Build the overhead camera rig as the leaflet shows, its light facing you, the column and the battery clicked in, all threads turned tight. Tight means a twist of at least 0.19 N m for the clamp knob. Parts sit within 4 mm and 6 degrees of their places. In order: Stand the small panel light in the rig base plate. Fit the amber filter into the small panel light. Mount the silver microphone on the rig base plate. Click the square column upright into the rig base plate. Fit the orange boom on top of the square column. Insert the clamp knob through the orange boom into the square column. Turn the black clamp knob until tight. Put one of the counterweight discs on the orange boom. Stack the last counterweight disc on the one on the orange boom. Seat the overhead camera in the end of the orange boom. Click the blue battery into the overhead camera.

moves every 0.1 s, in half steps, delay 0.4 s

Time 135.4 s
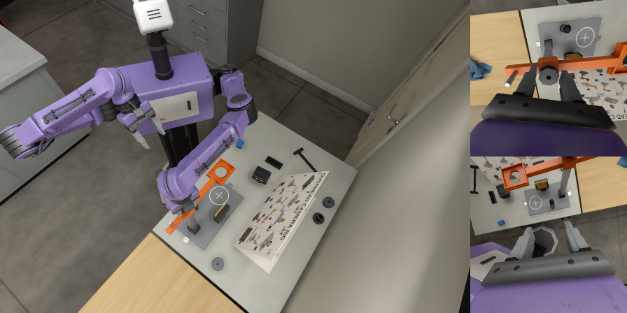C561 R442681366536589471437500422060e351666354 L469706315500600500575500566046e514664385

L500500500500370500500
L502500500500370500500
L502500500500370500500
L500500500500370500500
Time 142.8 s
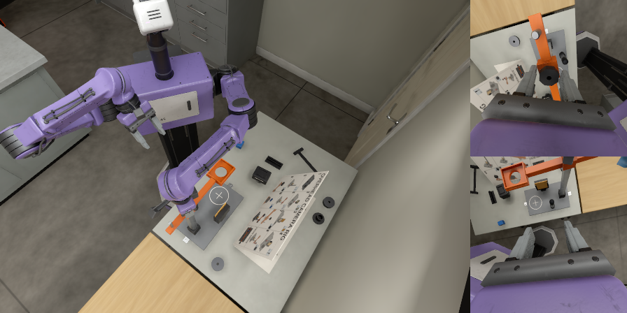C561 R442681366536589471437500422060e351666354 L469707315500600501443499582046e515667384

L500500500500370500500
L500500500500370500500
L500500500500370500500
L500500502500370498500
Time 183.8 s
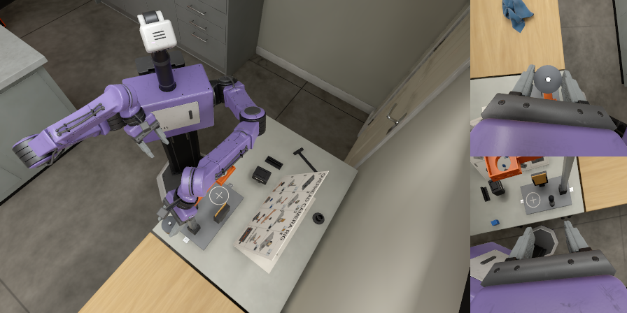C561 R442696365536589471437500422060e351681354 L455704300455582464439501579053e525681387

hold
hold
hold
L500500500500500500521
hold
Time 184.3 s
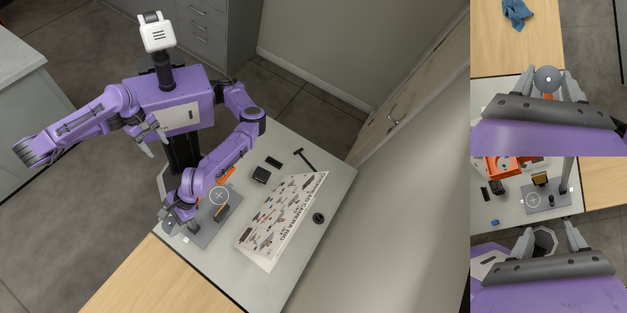C561 R442696366536589471437500422060e351681354 L455705299455582464439501579053e525682387

hold
hold
hold
hold
L511480511
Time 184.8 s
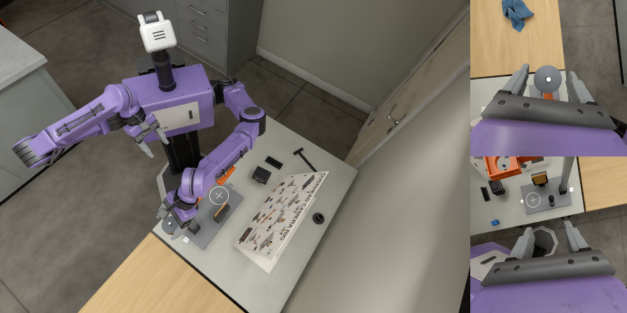C561 R442696366536589471437500422060e351681354 L455705299455582464439501579074e525682387

L526458521
L549432533
L569426539500498500500
L595450535502494500500
L614486529502492498500
L624516522504490498500
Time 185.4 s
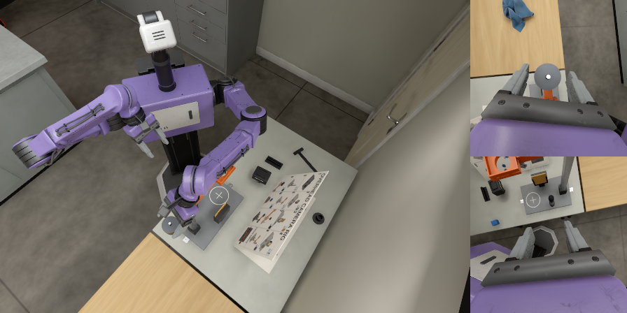C561 R442696365536589471437500422060e351681354 L457702301455582464439501579074e527680388

L627528520504490496520
L624536524504490496500
L619540534504490496500
L612546543504488498500
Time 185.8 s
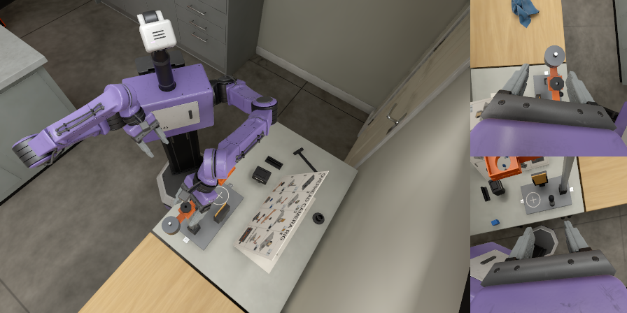C561 R442696366536589471437500422060e351681354 L473692308456582463436501577074e537676395

L608552550504488498500
L601558556504488496500
L597562561504488496500
L588566567504488496500
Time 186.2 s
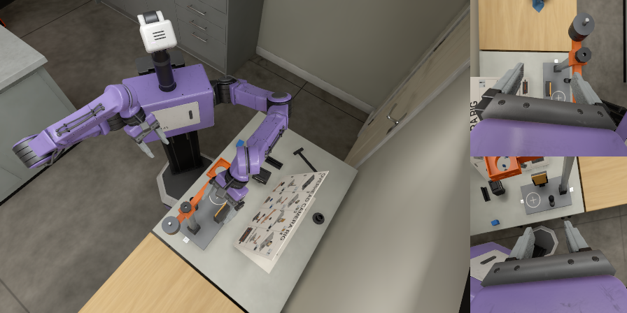C561 R442696365536589471437500422060e351681354 L496698312460583462431500573094e552680405

L582568572504490498500
L575572577504490498500
L569576581504490498500
L562578586504490496500
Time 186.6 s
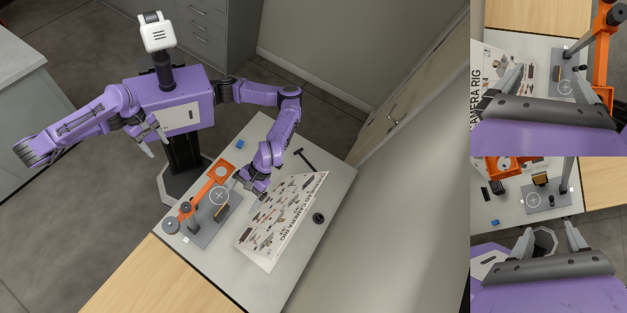C561 R442696366536589471437500422060e351681354 L515709322464585460426500567094e565686419

L556578588504490496500
L548578589504490496500
L544580591504490498500
L541582592504492498500
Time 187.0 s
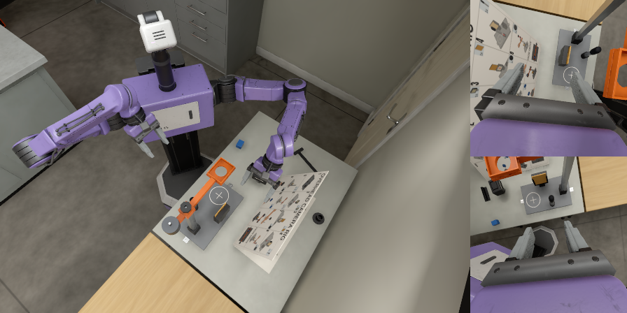C561 R442696366536589471437500422060e351681354 L530722337468586460421500561094e573694436

L537582594502492498500
L533582594504492498500
L529578591504492498500
L526570581504492498500
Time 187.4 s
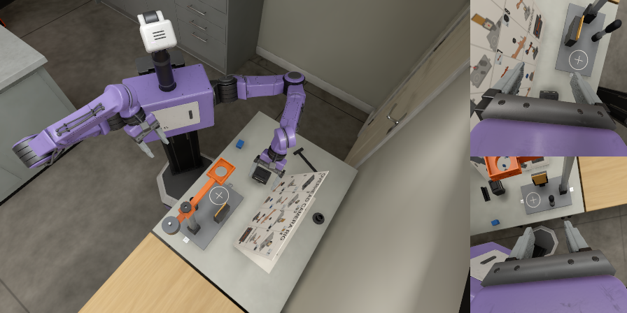C561 R442696366536589471437500422060e351681354 L539737353472587459417500556094e575703456

L520560568502494498500
L513542549502496498500
L509528533
L504514516
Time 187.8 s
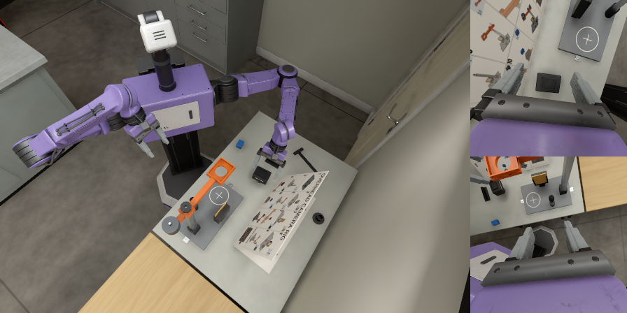C561 R442696366536589471437500422060e351681354 L546752371475588459414500552094e571712476

hold
hold
hold
hold
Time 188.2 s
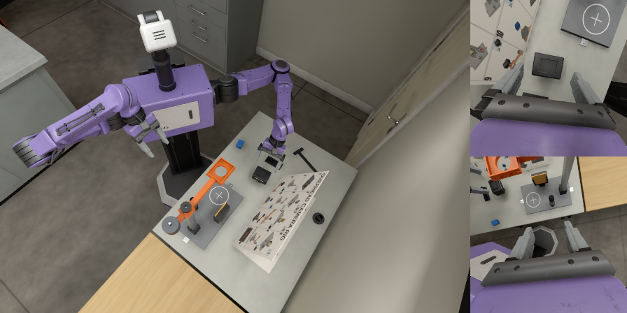C561 R442696366536589471437500422060e351681354 L548761381477588459413500549094e565716488

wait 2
L497514494
L491528485
L488544479
L486550475
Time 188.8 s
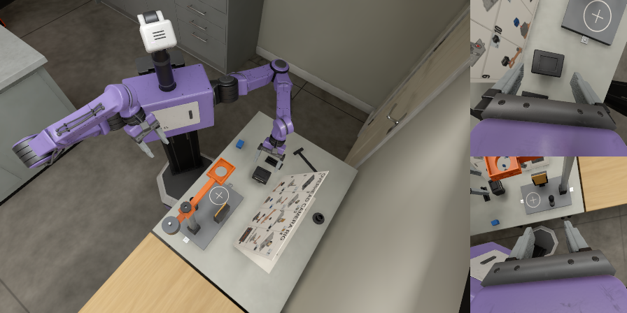C561 R442696366536589471437500422060e351681354 L549762382477589459413500549094e565717488

L486550477
L486542479
L489530485
L493520491
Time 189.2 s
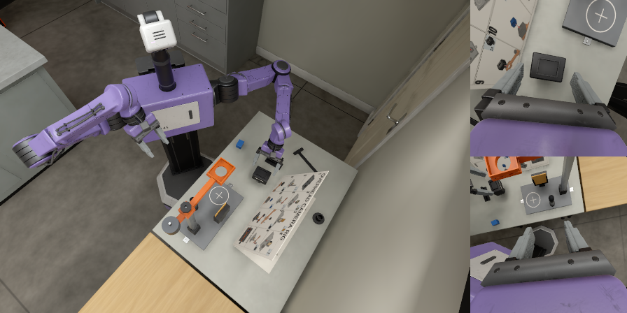C561 R442696366536589471437500422060e351681354 L547767379477589460413500549094e566716486

hold
hold
L500500500
L500500500500500500460
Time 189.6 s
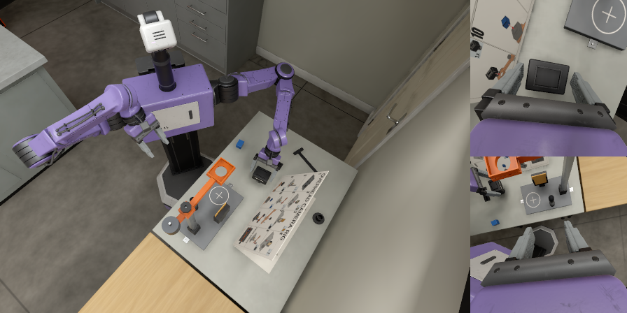C561 R442696366536589471437500422060e351681354 L545775376477589460413500549094e569715480

L500500500500500500460
L500500500500500500460
L500500500500500500490
L500500500500500498490
L500500500500500498490
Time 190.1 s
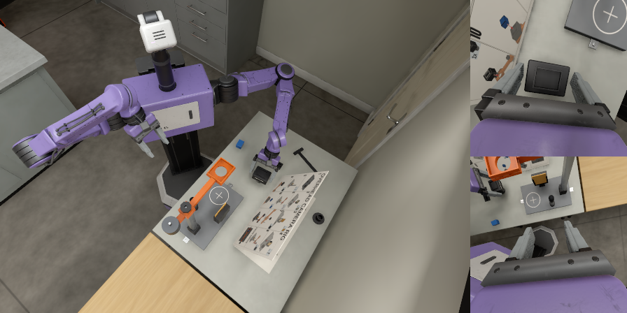C561 R442696366536589471437500422060e351681354 L545776375477589459413500549083e569715480

hold
hold
hold
hold
L500474500
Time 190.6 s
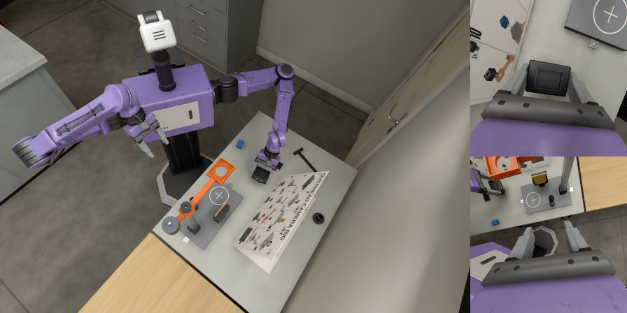C561 R442696366536589471437500422060e351681354 L545775375478589460413500549076e569715480

L498446500
L494408495498494500500
L486386495498488500500
L477374490500482500500
L469372487500476500500
L465374483500472502500
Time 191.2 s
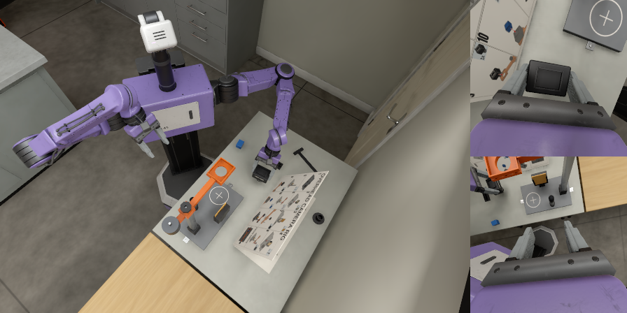C561 R443696365536589471437500422060e351681354 L545770375478589460413500549076e569715480

L464374482498468502500
L462376482498468500500
L462376482498466500500
L458378482500464500500
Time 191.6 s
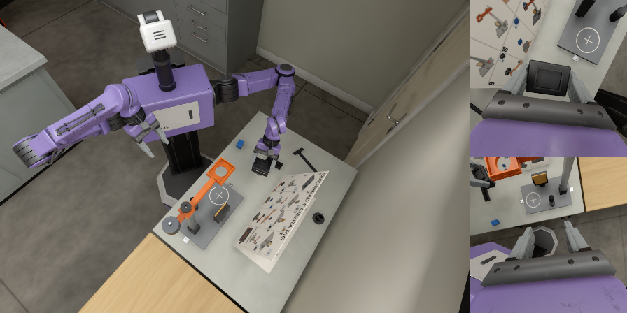C561 R442696366536589471437500422060e351681354 L541747373483589457407501537076e570714478

L456380480498460500500e504428412
L452388479498458500500e497426407
L450396477498458500500e487422408
L450404479498456502500
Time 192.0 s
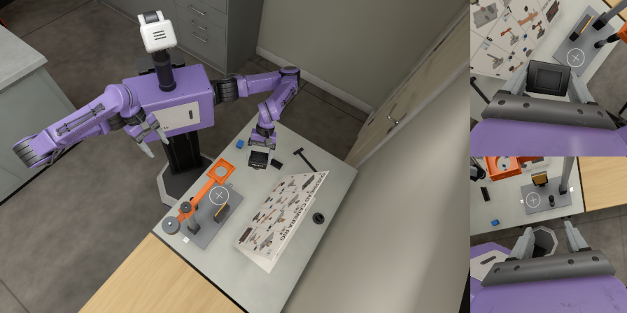C561 R442696366536589471437500422060e351681354 L534724370493588454401500516076e574706467

L450412479498456500500
L450424481498456500500
L450436479498456500500
L452448481498456500500
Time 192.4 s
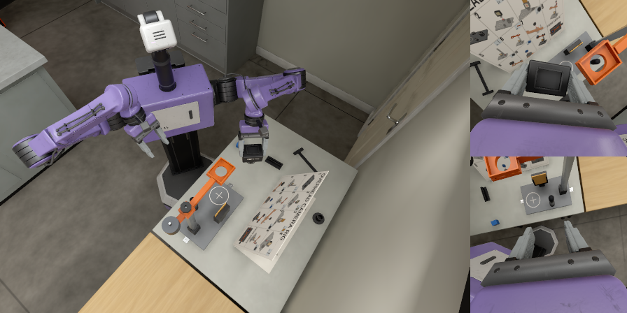C561 R442696366535589471437500422060e351681354 L525704366506588454401500489076e574692450

L452460481500456500500
L452476481500456500500
L450490481498456500500
L450508481498458500500
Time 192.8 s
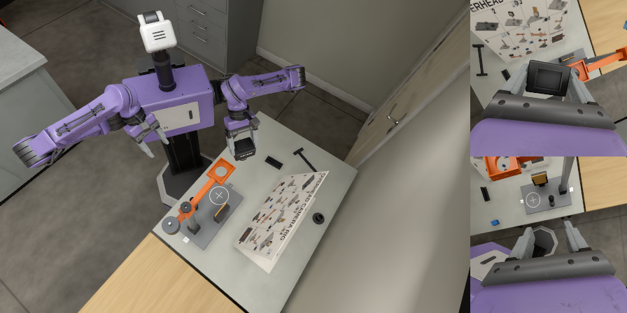C561 R442696366536589471437500422060e351681354 L516690362519588456408500461076e567676436

L451522483498460500500
L459540486500466500500
L471550491500474500500
L484548496500484500500
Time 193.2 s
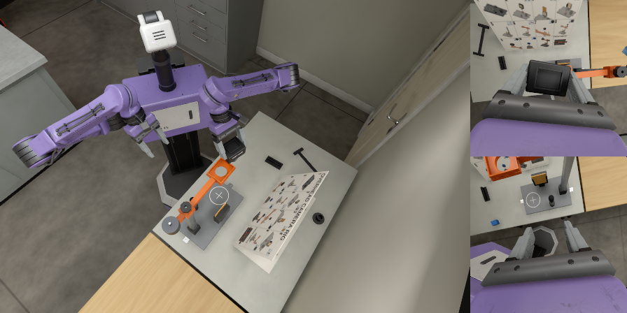C561 R442696366536589471437500422060e351681354 L507686358530588463423500436076e556665426

L494536499
L498518502
hold
hold
